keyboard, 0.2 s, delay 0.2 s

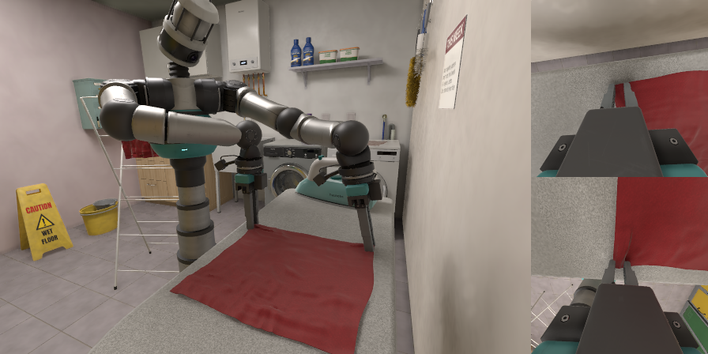R -43 282 637, 1 100 0, -44 0 -90, 15. L 212 280 510, 19 98 -10, -46 0 -89, 16. Camera 1174, -1 24 97, 100 3 0

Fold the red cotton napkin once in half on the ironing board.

R> a1 s2 x9 L> a1 s2 x10
